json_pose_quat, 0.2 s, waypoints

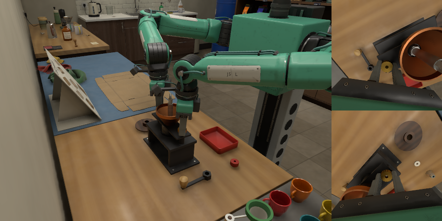R 595 -64 150, -2 5 -100, -65 -76 -3, 27. L 609 96 148, 2 -5 -100, -65 -76 3, 27. Base. Camera 1009 592 568, -49 -73 -48, -83 55 1
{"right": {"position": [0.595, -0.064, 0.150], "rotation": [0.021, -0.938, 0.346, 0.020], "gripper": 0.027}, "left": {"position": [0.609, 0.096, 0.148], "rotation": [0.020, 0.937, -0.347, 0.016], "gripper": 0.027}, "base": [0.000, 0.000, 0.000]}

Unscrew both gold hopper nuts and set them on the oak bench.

{"right": {"position": [0.597, -0.064, 0.150], "rotation": [0.030, -0.997, -0.069, 0.000], "gripper": 0.000}, "left": {"position": [0.609, 0.095, 0.149], "rotation": [0.030, 0.997, 0.069, -0.003], "gripper": 0.000}, "base": [0.000, 0.001, 0.000]}
